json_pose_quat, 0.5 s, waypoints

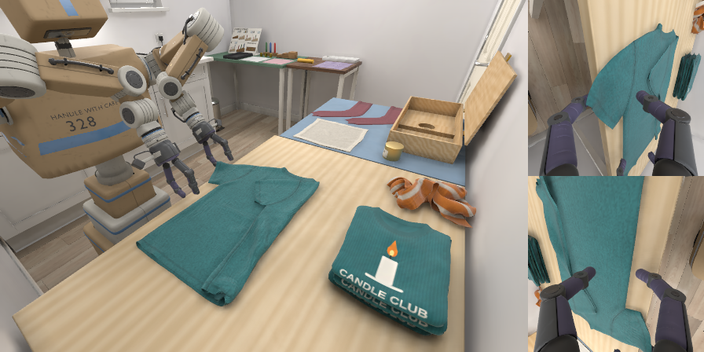R 467 -4 53, 53 0 -85, -85 0 -53, 59, tips 0 -39 146, 0 37 146. L 419 193 35, 68 0 -73, 73 -1 68, 58, tips 0 39 146, 0 -37 147. Base. Camera 944 -315 468, -47 67 -57, 82 57 -1
{"right": {"position": [0.467, -0.004, 0.053], "rotation": [0.196, -0.679, 0.680, -0.195], "gripper": 0.059, "thumb": [0.000, -0.039, 0.146], "index": [0.000, 0.037, 0.146]}, "left": {"position": [0.419, 0.193, 0.035], "rotation": [0.258, 0.660, 0.656, 0.259], "gripper": 0.058, "thumb": [0.000, 0.039, 0.146], "index": [0.000, -0.037, 0.147]}, "base": [0.000, 0.000, 0.000]}

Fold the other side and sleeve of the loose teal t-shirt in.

{"right": {"position": [0.467, -0.003, 0.053], "gripper": 0.060, "thumb": [0.000, -0.038, 0.146], "index": [0.000, 0.038, 0.146]}, "left": {"position": [0.416, 0.193, 0.030], "rotation": [0.249, 0.663, 0.660, 0.250], "gripper": 0.025, "thumb": [0.000, 0.021, 0.143], "index": [0.000, -0.013, 0.141]}}
